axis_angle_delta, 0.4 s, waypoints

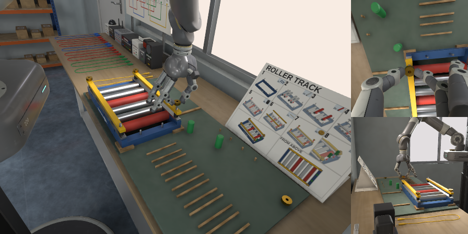R 537 252 964, 0 0 -100, -98 -19 0, 20, tips 0 -23 176, 30 105 172, 0 21 178, -30 99 175. Base. Camera 341 -391 1363, 24 78 -58, 97 -24 8

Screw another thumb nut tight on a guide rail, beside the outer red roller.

position: 0.0 0.0 -0.4; gripper: 0.6; thumb: 0.0 1.3 -0.5; index: 0.0 0.4 -0.3; middle: 0.0 -1.8 -0.8; ring: 0.0 0.0 0.0
base: 0.0 0.0 0.0
